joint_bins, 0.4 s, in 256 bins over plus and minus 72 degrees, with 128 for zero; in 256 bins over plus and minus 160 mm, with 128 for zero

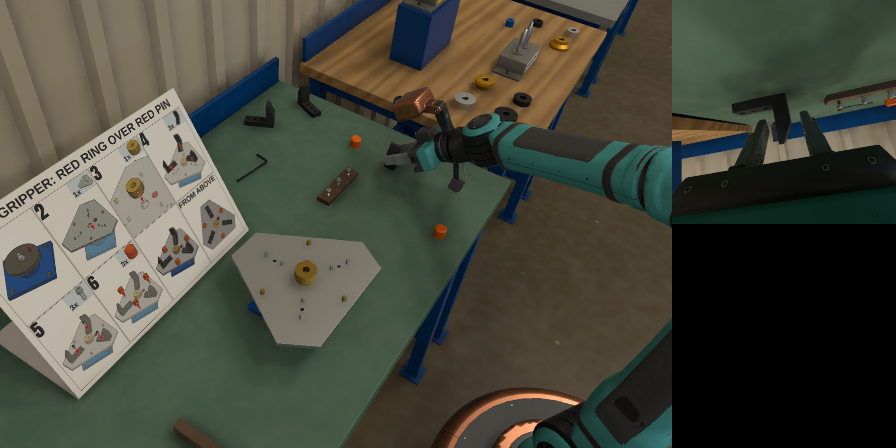R joints 10 -7 125 66 27 -83, 703 -13 41, 76 30 -58, -37 93 0, 42. Base. Camera 4 715 832, 54 -45 -72, -57 -82 8

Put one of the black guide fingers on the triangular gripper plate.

127 129 128 130 127 126 98 128 128 128
